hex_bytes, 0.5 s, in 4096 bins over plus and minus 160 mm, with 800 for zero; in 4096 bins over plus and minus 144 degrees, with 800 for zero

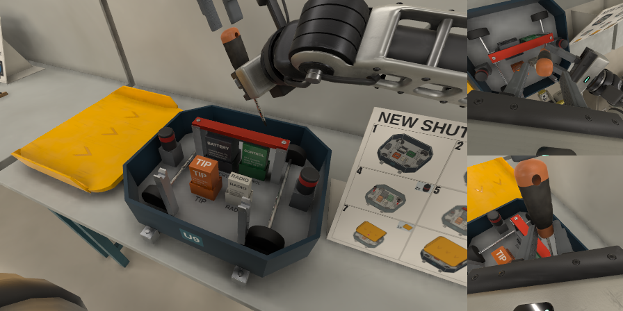R 28 183 394, -31 55 78, 79 -31 53, 27. L -16 90 415, 40 91 -15, 56 -37 -74, 52. Base. Head 20 45. Camera 486, 0 71 71, 100 0 0

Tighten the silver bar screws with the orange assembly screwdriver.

800800800800800800E8B8047FDA5380080080085E800800800800800
